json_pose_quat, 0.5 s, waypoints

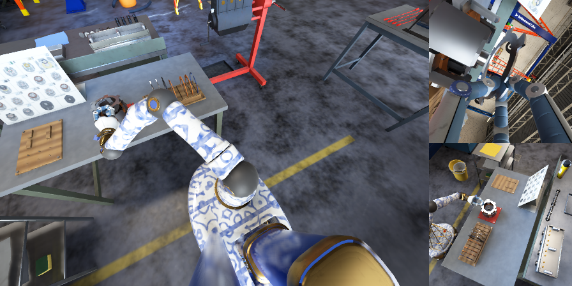R 660 380 149, 100 -2 -2, 2 -1 100, 0, tips 0 -8 145, 4 5 145, -5 4 145. Base. Camera -2 123 688, 42 -21 -88, -45 -89 0
{"arm": {"position": [0.660, 0.380, 0.149], "rotation": [0.495, 0.514, 0.498, 0.493], "gripper": 0.000, "thumb": [0.000, -0.008, 0.145], "index": [0.004, 0.005, 0.145], "middle": [-0.005, 0.004, 0.145]}, "base": [0.000, 0.000, 0.000]}

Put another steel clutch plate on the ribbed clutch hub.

{"arm": {"position": [0.663, 0.378, 0.133], "rotation": [0.494, 0.502, 0.508, 0.497], "gripper": 0.052, "thumb": [0.000, 0.026, 0.117], "index": [-0.033, -0.020, 0.098], "middle": [0.032, -0.019, 0.100]}}
